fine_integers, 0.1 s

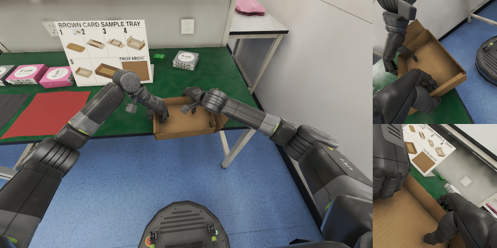R 616 -74 31, 28 10 -96, 90 33 30, 76, tips 13 1 125, 21 92 125, 4 92 125, -13 87 122, -28 89 109. L 533 81 22, -2 19 -98, -6 98 19, 16, tips 15 -34 123, 21 -64 125, 4 -65 124, -12 -64 121, -27 -64 109. Base. Head -6 46. Camera 146 -8 530, 57 -7 -82, -10 -99 2
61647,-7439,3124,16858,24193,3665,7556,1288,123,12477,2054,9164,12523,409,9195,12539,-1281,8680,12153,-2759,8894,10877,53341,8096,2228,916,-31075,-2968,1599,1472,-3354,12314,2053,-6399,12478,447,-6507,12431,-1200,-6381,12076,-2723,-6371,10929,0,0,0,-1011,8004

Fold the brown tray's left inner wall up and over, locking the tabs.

61585,-7569,1490,16798,24063,3806,7779,1457,-73,12475,2072,9115,12616,410,9156,12540,-1297,8715,12152,-2763,8968,10862,53386,8053,2231,916,-31158,-2273,53,1785,-6074,11101,2002,-4984,12018,477,-5895,12184,-1261,-6225,12045,-2716,-6367,10931,-5,-4,-3,-1035,8004
